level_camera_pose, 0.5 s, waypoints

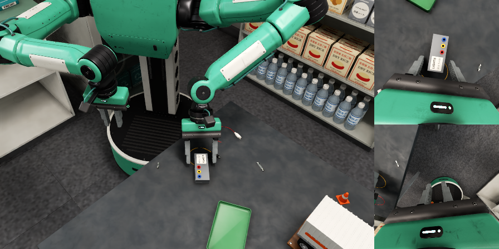R -215 668 612, 0 100 -1, -99 0 12, 26. L 43 757 543, 2 86 -51, -100 0 -3, 66. Camera 779, 0 74 67, 100 0 0
R446667403500600499401500512026 L511689386502586449400500497066

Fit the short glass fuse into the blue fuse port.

R446667403502600500401502512026 L511689386502586449400500497030
